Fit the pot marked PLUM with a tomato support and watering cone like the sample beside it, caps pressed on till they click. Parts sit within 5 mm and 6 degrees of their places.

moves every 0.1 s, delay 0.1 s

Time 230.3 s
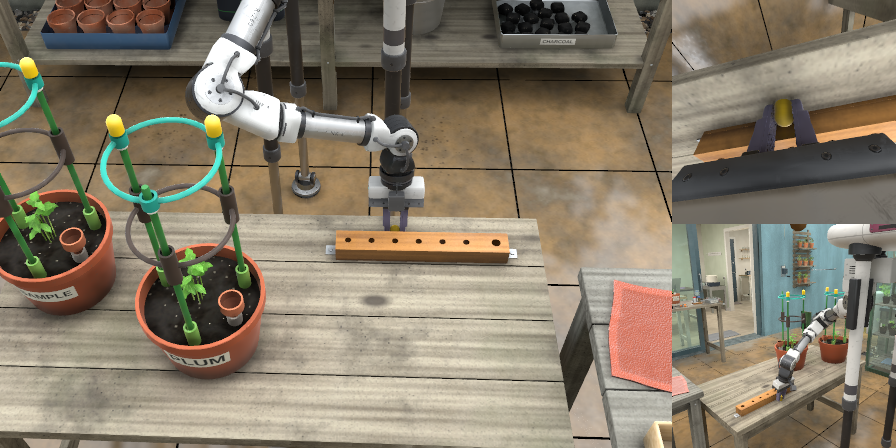C549 R523801502500597474600499496021e440710508

R498470497e493483496
R495465493e490478496
R489460486e483472498
R484457480e480467500
R482455476e478463502
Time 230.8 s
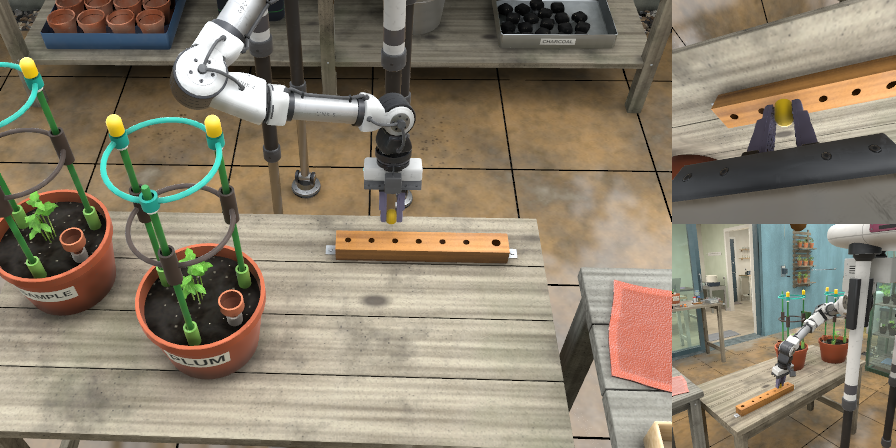C549 R519782497500597474600499496021e433697506

R481454475e479463505
R480454474e479464508
R480455474e480466510
R480455474e482466511
R480454474e484468512
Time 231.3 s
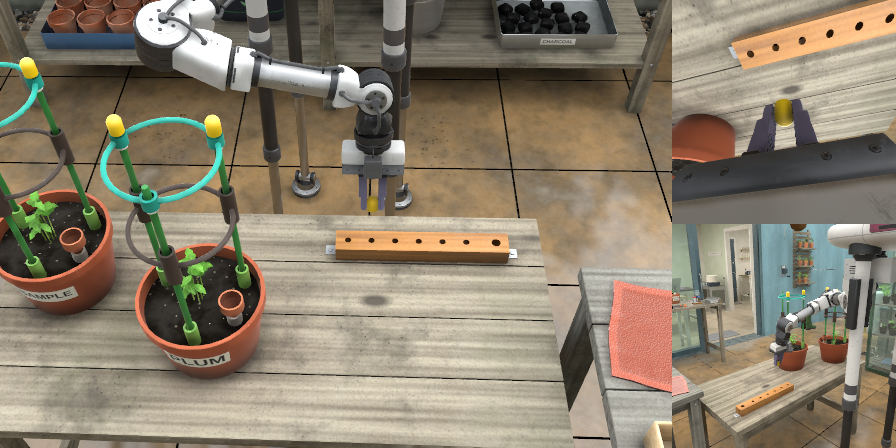C549 R508757483500597474600499496021e422678511

R480454474
R480455474e487470513
R480455474e491470512
R481455474e491475512
R481455474e492478512
